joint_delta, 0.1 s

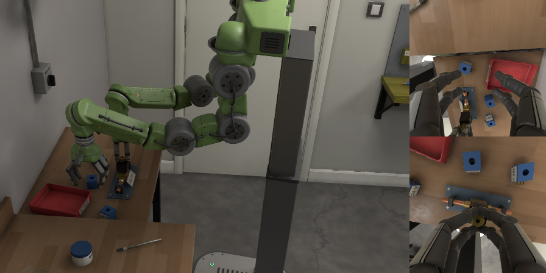R joints -37 7 56 41 133 130 -121, 472 102 113, 0 0 -100, 37 -93 0, 0, tips 19 -5 147, 18 7 147, -18 6 146, -18 -5 146. L joints 18 -7 70 51 118 151 -76, 502 330 170, 0 -1 -100, 100 7 0, 60, tips 18 38 147, 18 -38 147, -18 -38 147, -18 38 147. Torso joints 807. Base. Camera -89 1535 1164, 15 -83 -53, -98 -20 4

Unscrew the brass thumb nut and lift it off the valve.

R500492537456514477240500t500509496i500485492m500488494r500514493 L500500500500500500500501t500500500i500499500m500499500r500500500
